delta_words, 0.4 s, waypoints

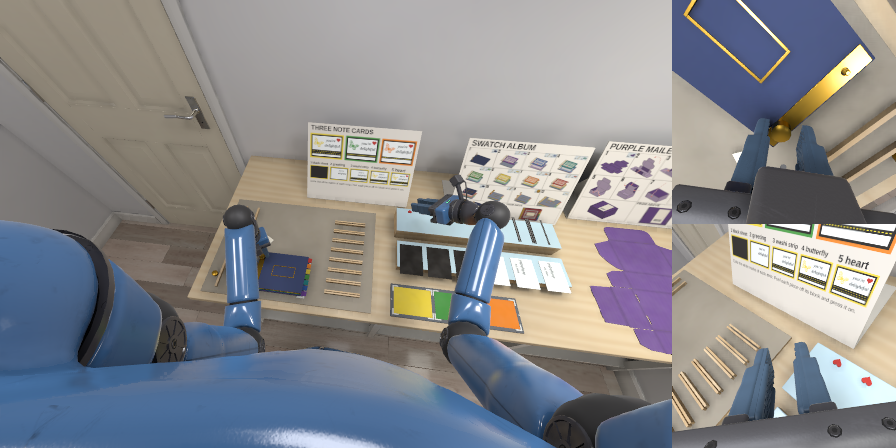R 267 646 488, -57 58 59, 76 10 64, 22. L -258 774 371, 0 100 0, -90 0 -43, 29. Base. Head 11 57. Camera 843, 0 84 54, 100 0 0

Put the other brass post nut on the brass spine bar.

R right 0 L left 36 up 11 near 9 ccw 13 B500500500 E500500
